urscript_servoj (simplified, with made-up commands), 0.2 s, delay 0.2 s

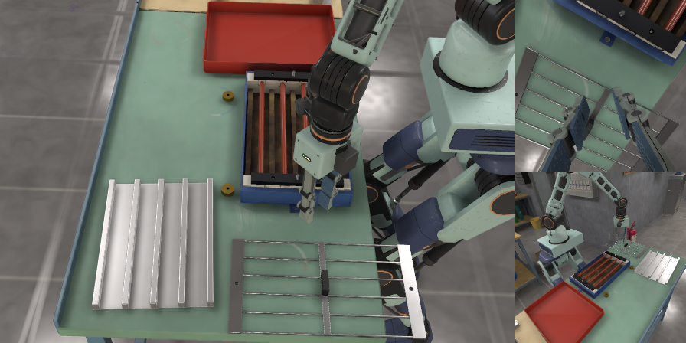R joints -27 28 21 112 -14 42 103, 351 318 105, 0 1 -100, -73 -68 -1, 35. Torso joints 327. Base. Camera 476 982 941, -2 -66 -75, -100 -2 4
servoj([-0.4678, 0.4837, 0.3738, 1.9552, -0.2457, 0.7340, 1.8009])
rq_move(191)
set_torso([0.327])
set_base([0.000, 0.000, 0.0000])

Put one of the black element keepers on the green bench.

servoj([-0.1029, 0.4314, 0.5595, 2.0907, -0.3380, 0.7037, 1.0035])
set_base([0.000, 0.000, 0.0001])
